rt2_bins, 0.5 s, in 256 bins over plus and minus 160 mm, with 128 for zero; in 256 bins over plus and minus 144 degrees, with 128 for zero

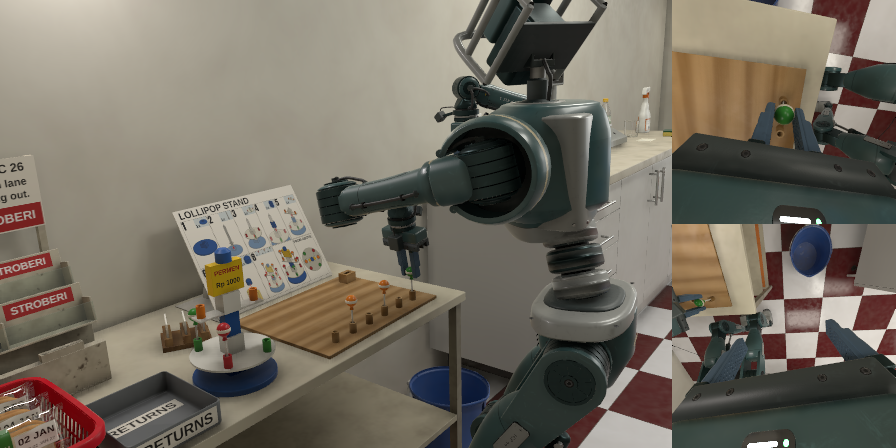R 307 -383 318, 0 0 -100, 0 -100 0, 110. L 361 -123 86, -6 -17 -98, -97 26 1, 26. Base. Camera -250 1166 565, 52 -82 -24, -85 -53 -6

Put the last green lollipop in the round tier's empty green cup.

0 128 128 128 128 128 128 0 129 128 149 128 128 128 206 128 128 128
